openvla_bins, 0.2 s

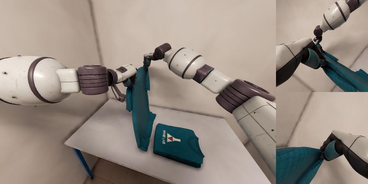R 69 -222 828, -16 58 80, -32 -79 52, 0, tips 21 48 154, 30 63 155, 4 59 153. L -38 -53 521, 9 31 95, -54 81 -22, 0, tips 23 -48 154, 31 -67 156, 6 -61 153. Base. Head 6 29. Camera 763, 0 -88 -48

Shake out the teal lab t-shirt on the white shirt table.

114 134 136 129 126 127 0 128 128 128 128 128 128 128 128 128 114 135 137 127 126 126 0 128 128 128 128 128 128 128 128 128 128 128 128 128 128
